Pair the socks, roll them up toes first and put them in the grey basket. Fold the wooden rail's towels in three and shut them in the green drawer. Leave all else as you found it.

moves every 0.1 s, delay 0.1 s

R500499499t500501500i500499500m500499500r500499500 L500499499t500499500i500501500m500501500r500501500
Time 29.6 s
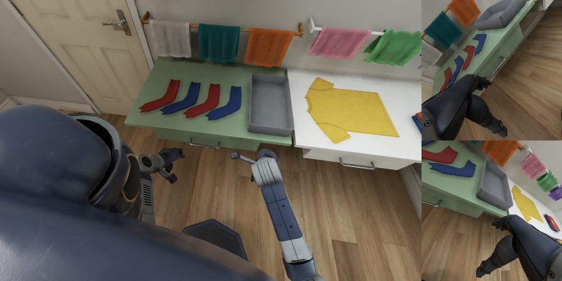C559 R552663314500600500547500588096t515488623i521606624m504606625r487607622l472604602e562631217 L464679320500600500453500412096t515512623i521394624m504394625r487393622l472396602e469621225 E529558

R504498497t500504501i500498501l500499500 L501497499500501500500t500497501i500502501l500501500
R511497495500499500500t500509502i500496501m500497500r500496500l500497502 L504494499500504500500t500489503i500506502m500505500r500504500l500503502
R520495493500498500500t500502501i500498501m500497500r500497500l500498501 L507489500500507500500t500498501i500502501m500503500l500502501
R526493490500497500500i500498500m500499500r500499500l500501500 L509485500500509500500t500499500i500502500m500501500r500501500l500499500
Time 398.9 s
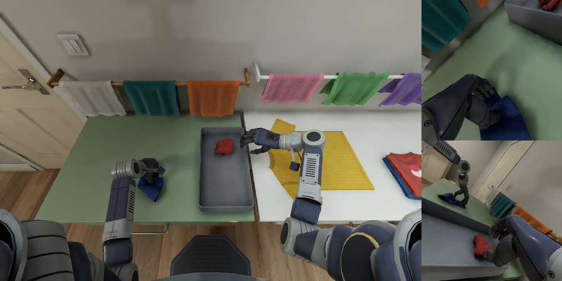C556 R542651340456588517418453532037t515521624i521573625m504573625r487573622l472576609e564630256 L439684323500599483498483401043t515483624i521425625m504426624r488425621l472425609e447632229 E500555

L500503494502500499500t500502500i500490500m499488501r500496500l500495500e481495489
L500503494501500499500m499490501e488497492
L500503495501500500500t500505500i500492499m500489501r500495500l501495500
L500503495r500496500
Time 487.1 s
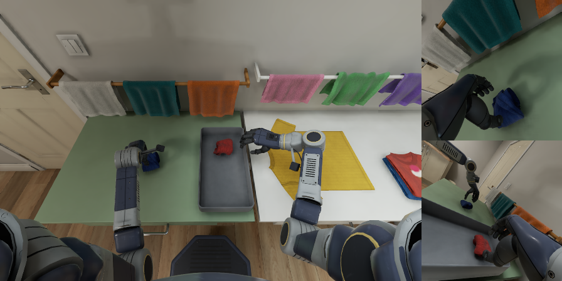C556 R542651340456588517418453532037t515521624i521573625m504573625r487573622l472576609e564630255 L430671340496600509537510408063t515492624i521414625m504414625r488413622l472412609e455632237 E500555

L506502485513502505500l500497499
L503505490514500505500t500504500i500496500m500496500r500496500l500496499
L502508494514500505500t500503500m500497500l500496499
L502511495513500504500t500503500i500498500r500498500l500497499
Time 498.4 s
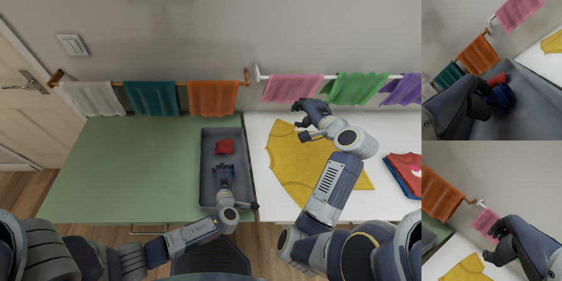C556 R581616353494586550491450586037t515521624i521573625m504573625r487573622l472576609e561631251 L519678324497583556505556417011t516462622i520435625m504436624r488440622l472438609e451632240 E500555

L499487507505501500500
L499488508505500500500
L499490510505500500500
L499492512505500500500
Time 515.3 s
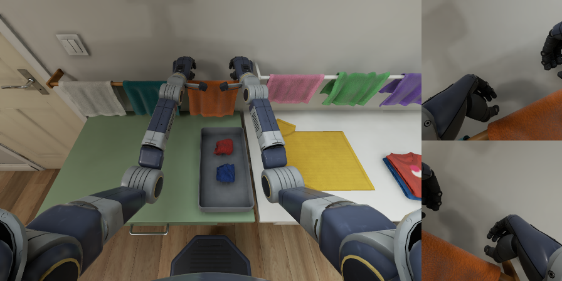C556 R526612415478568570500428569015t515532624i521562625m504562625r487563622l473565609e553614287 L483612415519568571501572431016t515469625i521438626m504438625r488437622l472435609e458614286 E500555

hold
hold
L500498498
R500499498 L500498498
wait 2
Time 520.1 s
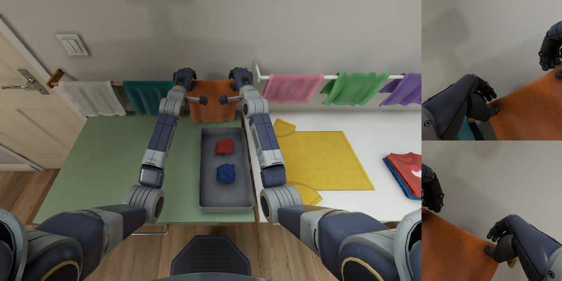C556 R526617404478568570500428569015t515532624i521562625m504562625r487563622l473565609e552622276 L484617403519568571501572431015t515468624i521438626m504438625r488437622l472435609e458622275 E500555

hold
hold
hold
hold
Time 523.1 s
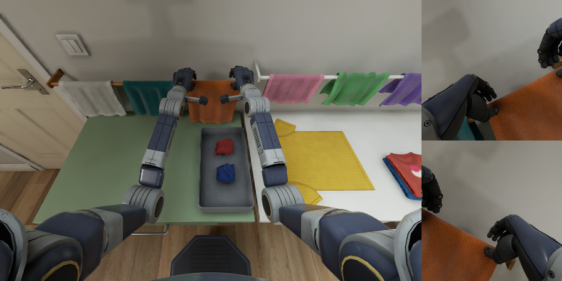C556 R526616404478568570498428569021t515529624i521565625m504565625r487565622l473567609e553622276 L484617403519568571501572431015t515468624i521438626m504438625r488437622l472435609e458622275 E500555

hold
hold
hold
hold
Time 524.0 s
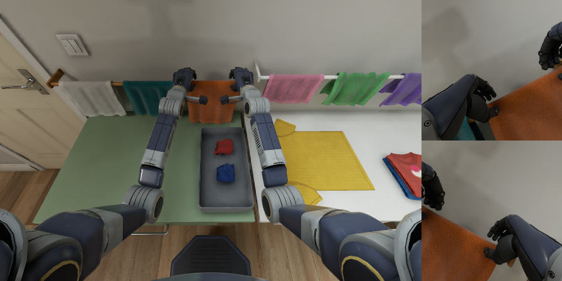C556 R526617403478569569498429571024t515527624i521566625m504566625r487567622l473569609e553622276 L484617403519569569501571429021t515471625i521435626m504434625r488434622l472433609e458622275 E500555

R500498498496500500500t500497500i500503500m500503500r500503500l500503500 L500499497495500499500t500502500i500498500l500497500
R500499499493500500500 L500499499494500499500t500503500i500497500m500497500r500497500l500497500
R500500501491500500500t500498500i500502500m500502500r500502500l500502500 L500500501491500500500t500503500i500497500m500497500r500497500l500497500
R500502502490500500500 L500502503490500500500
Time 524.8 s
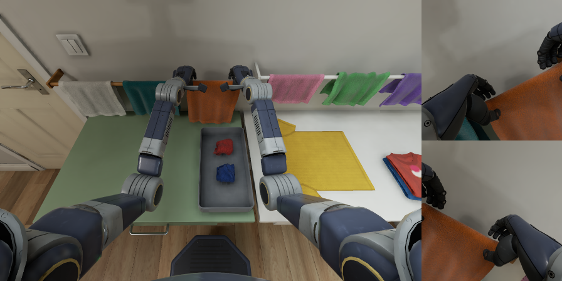C556 R526619404478584550498449586034t515522624i521572625m504571625r487572622l473574609e551617283 L484619403520584551501552414034t515478625i521429626m504429626r488428622l473426609e458617282 E500555

R500504503491500500500 L499504503491500500500
R500503502493500500500 L500503502493500500500
R500502501495500500500 L500502500495500500500
L500501499
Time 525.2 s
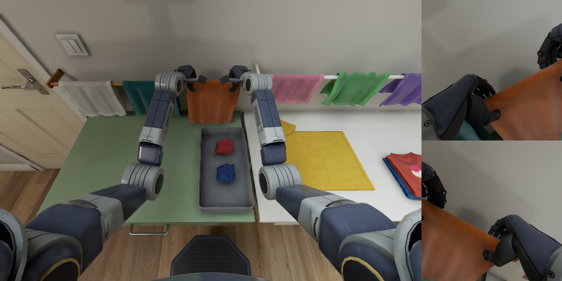C556 R526622405478590537498462592035t514522624i521572625m504572625r487572622l473574609e551612289 L484621404521590538502539408035t515478625i521429626m504428626r488428622l472426609e458612288 E500555

hold
hold
Rt501505500i500496500m500496500r500495500l500496500 Lt500495500i500506500m500505500r500505500l500504500
Ri500495500m500495500l500495500 Lt500494500r500506500l500505500
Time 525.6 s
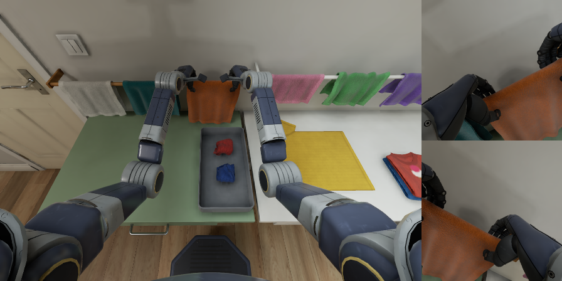C556 R526622405478591536498463593033t515523624i521571625m504571625r487571622l472573609e551611289 L484622404521591537502538407033t515478625i521430626m504429626r488429622l472427609e458611288 E500555

Rt500505500i500495500m500495500r500494500 L500499499t500494500i500507500m500506500r500506500
Rt500504500i500495500m500495500r500494500l500495500 Lt500495500i500508500m500506500r500506500l500505500
Rt500504500i500494500m500495500r500494500l500495500 Lt500495499i500508499m500506499r500506499l500505500
Rt500504500i500494500m500495500r500493499l500495500 Lt500495500i500510499m500507499r500507499l500506500
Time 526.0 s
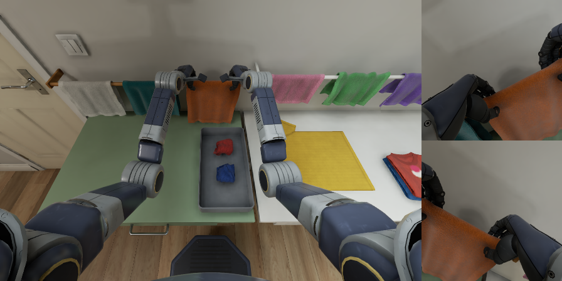C556 R526622405478591536498463593022t515529624i521567626m504566626r487566622l472567609e551611289 L484622405521590537502538407021t515471625i522435627m504435626r487435622l472433610e458611288 E500555

Rt500504500i500493499m500494499r500493499l500494500 Lt500496500i499505499m500507499r500507499l501506500
Rt500504500i500492499m500494499r501493499l500494500 Lt500496500m500507499l501506500
Rt500505500i499496499m500493499r501495499l500494500 Lt500493500m500505499r500505499l500506500
Rt500506500r501498499l501494500 Lt500495499m500503498r501502499l500501500
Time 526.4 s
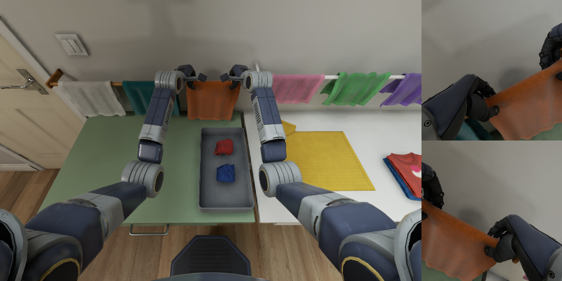C556 R526621405478590536498462593018t515531625i522564626m504563626r487563623l472561610e551611289 L484621404521590538501538408018t515470625i521436627m504437627r487437623l472440610e458611288 E500555

Rt500503499i499495499m500497499r500497499l501498499 Lt501493498i500509498m500505498r501504499l500502499
Rt500508498i500492498m501496498l501497499 Lt501488496i500512497m501507497l501503499
Rt501512496i500489497m501494497r500496498 Lt501488497l500502499
Rl501498499 Lt501488497
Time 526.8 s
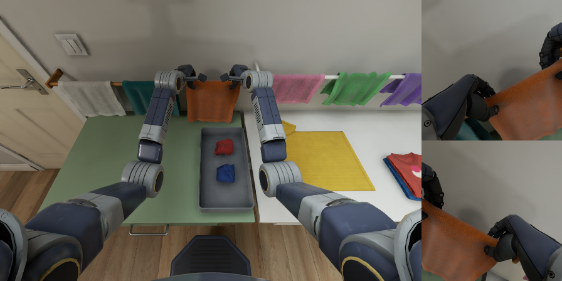C556 R526622405478591536498462593017t515531625i521564626m504563626r487563623l472560610e551611289 L484621404521590537501538408017t515469625i521437627m504437627r487437623l472440609e458611288 E500555

R500500495m500494498 Lm500507498
Ll500501500
Rr501497499l500499500
hold
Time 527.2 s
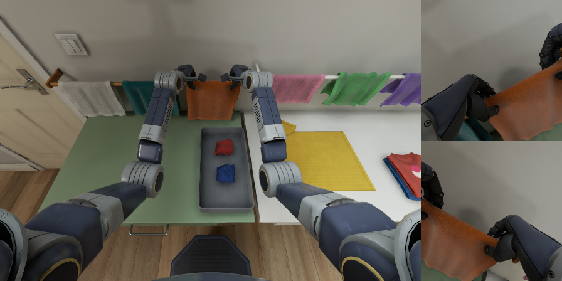C556 R526622405478591536498462593016t515532625i521564626m504563626r487563622l472561609e551611288 L484621404521590538501538408017t515469625i521437627m504437627r487437623l472439609e458611287 E500555

hold
Lr500504498
hold
hold
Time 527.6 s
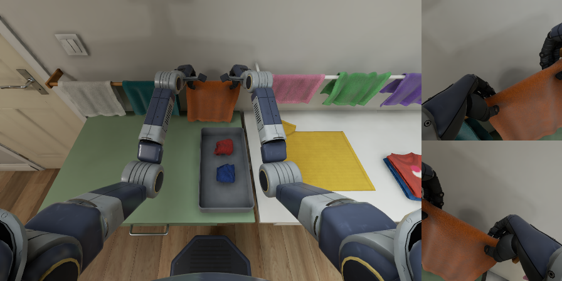C556 R526622405478591536498462593016t515532625i521564626m504563626r488564622l472561610e551611288 L484621404521590538501538408017t515469625i521437627m504437627r487437623l472439609e458611287 E500555

hold
hold
hold
hold
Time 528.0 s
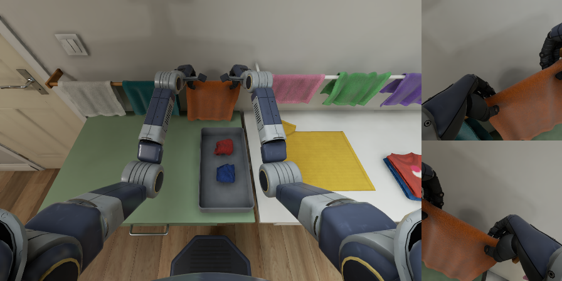C556 R526622405478591536498462593016t515532625i521564626m504563626r488564622l472561610e551611288 L484621404521590538501538408017t515469625i521437627m504437627r487437623l472439609e458611287 E500555

hold
R500499496 L500499496
R500498496t501512497 L500498496t501487496
Lt501486496
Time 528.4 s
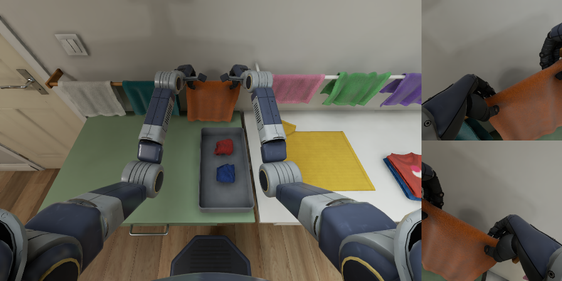C556 R526622405478591536498462593016t515532625i521564626m504563626r488564622l472561610e551611289 L484621404521590537501538407017t515469625i521437627m504437627r487437622l472439609e458611288 E500555

R500497497 L500497497i499512497
R500496497i499489497 L500496497
R500496497t501513496 L500496497
R500495497l501498500 L500495497
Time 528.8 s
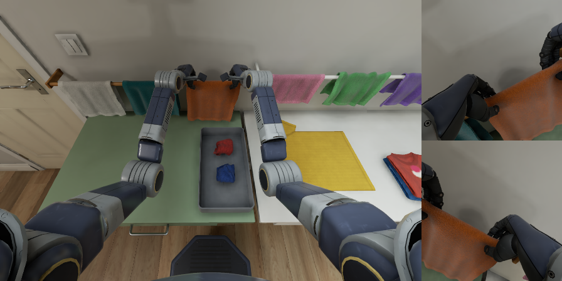C556 R526621405478591536498463593016t515532625i521563626m504563626r488563622l472561610e551611289 L484621404521591537501538407017t515469625i521437627m504438627r487438622l472439609e458611288 E500555

hold
R500494496 L500494496
R500493496l500498499 L500493496r501503499
hold
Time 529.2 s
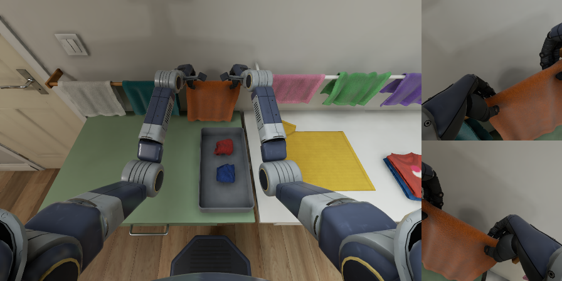C556 R526621405478591535498463593016t515531625i521563626m504562626r488563622l472560610e551611289 L484621404521591537501537407017t515470625i521438627m504438627r487438622l472440609e458611288 E500555

R500492495 L500492495
R500491495 L500491495
Rl501499500
R500490495 L500490495
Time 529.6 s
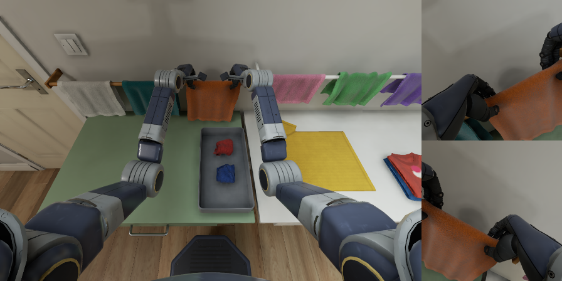C556 R526621404478591535498464593016t515531625i521563626m504562627r488563622l472560609e551611288 L484621404521591536501537407017t515470625i521437627m504438627r488437622l472440609e458611287 E500555

R500489494 L500489495
hold
R500488494 L500488494
L500487494
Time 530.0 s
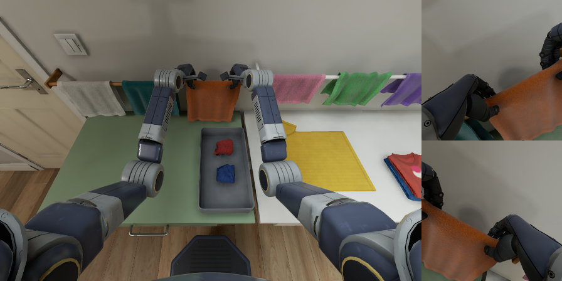C556 R526621404478591535498464593017t515531625i521563626m504563627r488563622l472560610e551611288 L484621403520591536501536407017t515470625i521437627m504438627r488437622l472440609e458611287 E500555

R500487494 Lm500507497
L500487494l500501500
R500487494 L500486494
R500487494 Ll500501500
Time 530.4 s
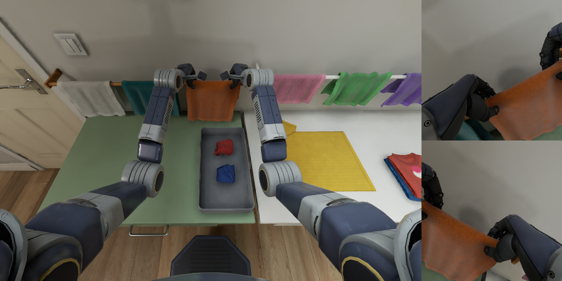C556 R526620403478591535498464593018t515530625i521563626m504564627r488564623l472560609e551611287 L484620403520591536501536407018t515470625i521437627m503437628r488437623l472440609e458611286 E500555

R500488494l500499500 L500488494l500501500
R500491495 L500491495
L500498498m501505498l500501500
R500501502t500506498l500499500 L500501502
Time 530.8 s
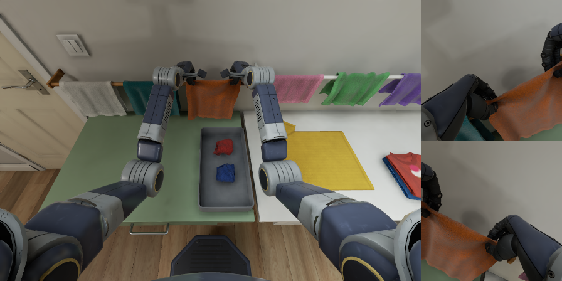C556 R526617405478590537498462593005t516538623i521557625m504559625r488561621l472558609e551611291 L484616404521590538502538408004t515462623i521445625m504442625r488440621l472441609e458611290 E500555

L500501502l500501500
R500499499 L500499499
R500497497l500499500 L500497497l500501500
R500497497 L500497497
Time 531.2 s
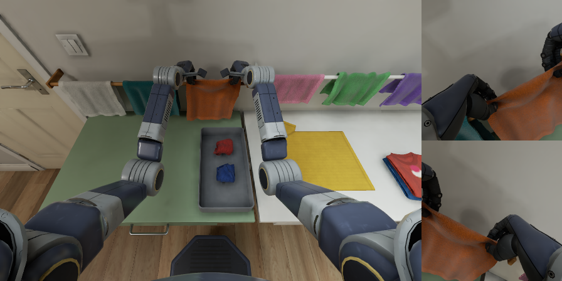C556 R526617404478591536498463593005t516538623i521557625m504559625r488561621l472558609e551610290 L484616404521591537502538407003t515462623i521444625m504443625r488441621l472442609e459610289 E500555

hold
R500497498l500499500 L500497498m500502499l500501500
R500497498 L500497498
R500497498 L500497498
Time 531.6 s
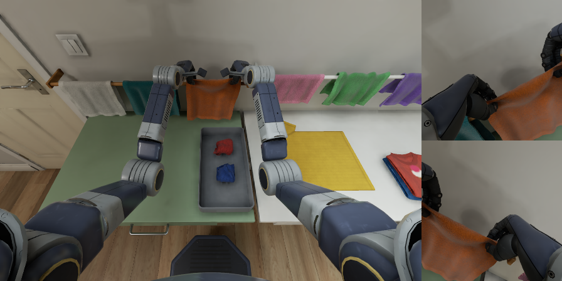C556 R526616404478591536498463593004t516538623i521557625m504559625r488560621l472556609e551610290 L484616403521591537502538407003t515462623i521444625m504443625r488441621l473443609e459610289 E500555

R500497498l500499500 L500497498l500501500
R500497498 L500497498
R500497498 L500497498
R500497498 L500497498l500501500
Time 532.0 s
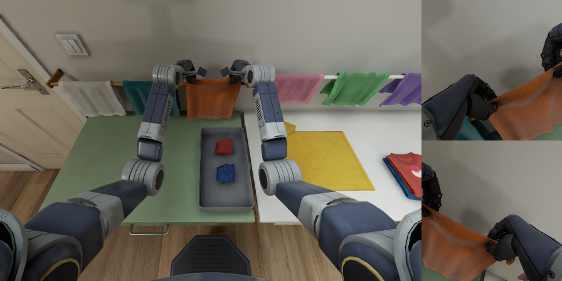C556 R526615404478591536498463593004t516538623i521557625m504558625r488560621l472556609e551610290 L484615403521591537502538407003t515462623i521444625m504443625r488441621l473444609e459610289 E500555

R500497498 L500497498
hold
Ll500501500
hold
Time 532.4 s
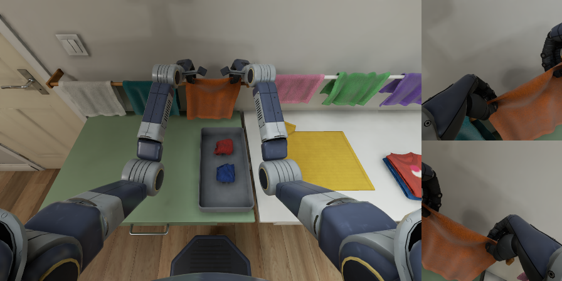C556 R526615404478591536498463593004t516538623i521557625m504558625r488560621l472555609e551610290 L484614403521591537502538407003t515462623i521444625m504443625r488441621l473445609e459610289 E500555

hold
Ll500501500
hold
hold
hold
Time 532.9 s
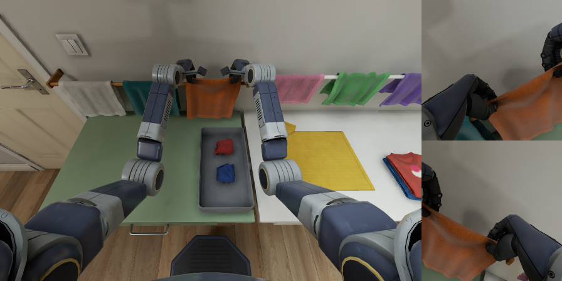C556 R526615404478591536498463593004t516538623i521557625m504558625r488560621l472555609e551610290 L484614403521591537502538407003t515462623i521444625m504443625r488441621l473446609e459610289 E500555

hold
hold
hold
hold
hold
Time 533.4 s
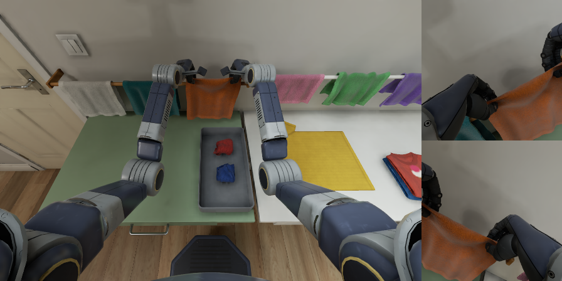C556 R526615404478591536498463593004t516538623i521557625m504558625r488560621l472555609e551610290 L484615403521591537502538407003t515462623i521444625m504443625r488441621l473446609e459610289 E500555

hold
R500495498t501508498i500495499m500498499r500499500 L500495498t501491497i500506498m500503499r500501500l500501500
R500490497499500500500t501515494i500491497m500496498r500498499l500499500 L500491497499500500500t502484494i500510496m500505498r500502499
R500486496t502518493i500489496m500495498 L500486496t502481492i499511495
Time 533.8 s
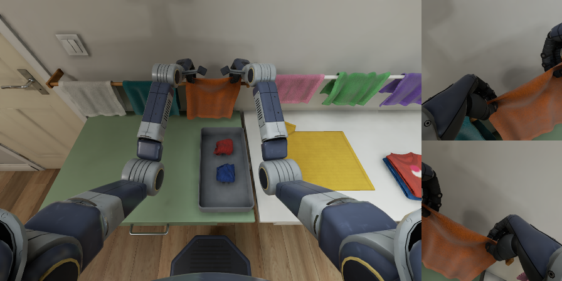C556 R526613403478591535498463593003t516539623i521557625m504558625r488560621l472555609e550610291 L484613403521591537502537407002t515461623i521445625m504444624r488441621l473447609e459610290 E500555

R500484495499500500500t502519492m500495498l500498499 L499484495498500500500t502481492m500505498
R500482494498500499500i499489496 L499482494498500501500
R499482493498500499500l500499500 L500482493498500501500
R499482491498500500500 L501483491497500500500i500512496
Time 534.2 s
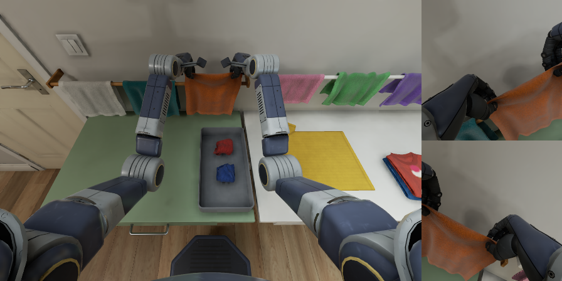C556 R526607402479592534498465594002t516540623i521557625m504557624r488559620l473553609e550608293 L484607401520592534501535406001t515460623i520444625m504444624r488442620l473447609e459608292 E500555

R500482489497500500500 L500482489497500500500
R501482488497500500500m501495498 L500482488497500500500
R500482487497500500500 L500482487497500500500t502481492l500501499
R500483485497500500500 L500484485497500500500
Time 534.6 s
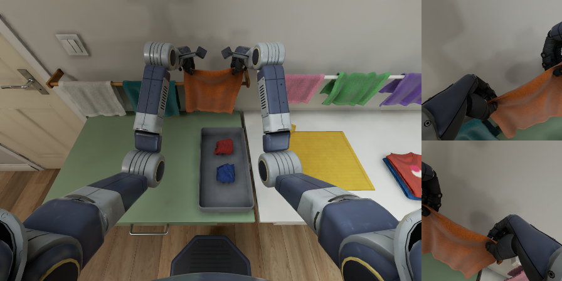C556 R526598397479593530498469595002t516540623i521556625m504557624r488559620l472553609e550606295 L484598396520593530502530405001t515461623i522445625m504445624r488442620l473448609e460605294 E500555

R500486484497500500500 L500486484497500500500
R500490483497500500500 L500489483497500500500i499512495
R500492483497500500500 L501492483497501500500m501505498
R500496483496500500500 L501496483497501500500
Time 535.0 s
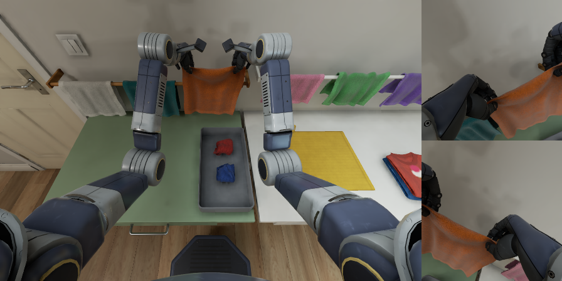C556 R526594390479594526498474596002t516540623i521556625m505556624r488559620l472553609e549605295 L484594389520595526501526403001t515460623i522445625m504444624r488442620l473448608e460605294 E500555

R500498483496500500500 L500498483497500500500
R500499483496500500500 L500500483496500500500
R500500482496500500500 L500500482496500500500
R500500482496500500500 L500499482496500500500
